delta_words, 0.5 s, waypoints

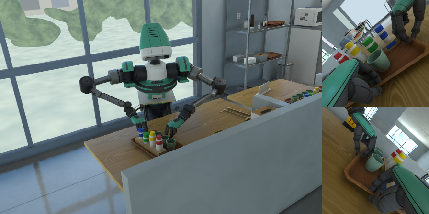R -154 895 1676, 22 93 -29, 56 -36 -74, 3, tips 15 38 124, 23 56 125, 6 56 125, -10 41 56, -22 42 51. L 6 896 1611, -24 95 -19, 76 30 57, 3, tips 15 -41 124, 24 -59 125, 6 -59 125, -10 -41 58, -22 -41 52. Base. Camera 913, -2 39 92, 100 6 0

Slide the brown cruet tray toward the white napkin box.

R left 25 away 32 tipaway 1 ccw 14 close 3t502519491i498489495m499490495r500502499l500500500 L left 11 down 1 away 72 ccw 14 close 3t502480491i498511496m499510495r500499499l500499499 B500500500
